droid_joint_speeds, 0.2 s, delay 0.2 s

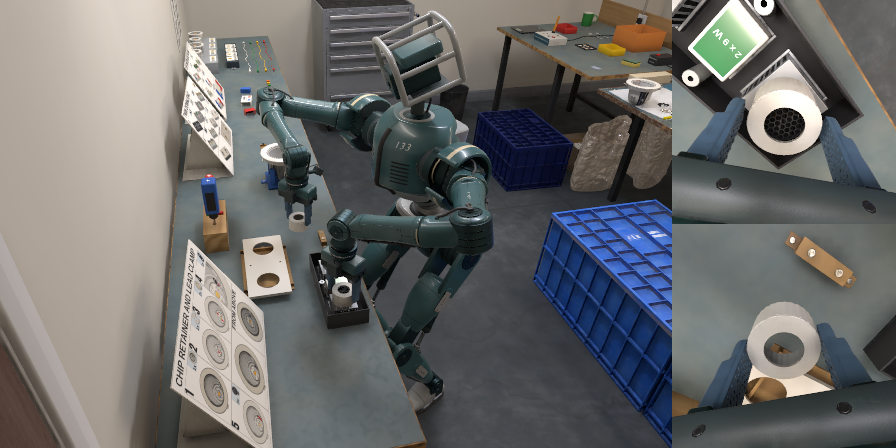R joints 103 39 -104 123 -85 80 -123, 361 -122 94, 1 -1 -100, -42 91 -1, 58. L joints 107 51 -114 114 -84 77 -101, 412 212 76, -1 0 -100, -31 95 1, 68. Torso joints 326. Base. Camera 950 1037 971, -44 -70 -57, -85 53 0

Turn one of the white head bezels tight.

[0.00, 0.00, 0.00, 0.00, 0.01, 0.00, 0.00, 0.55, 0.13, -0.03, -0.15, 0.04, 0.02, -0.09, 2.23, 0.38, -0.003, 0.000, 0.000, 0.00]
